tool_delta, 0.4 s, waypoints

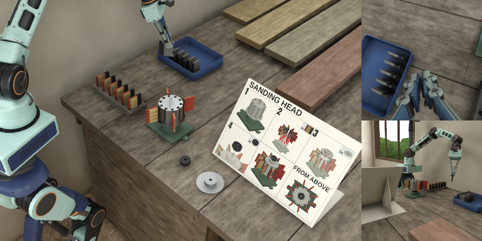R -21 907 1443, 38 92 -8, -18 -1 -98, 8. Base. Camera 1105, 2 68 74, 100 -3 0

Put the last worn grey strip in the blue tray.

R479388508528500439492 B500500500
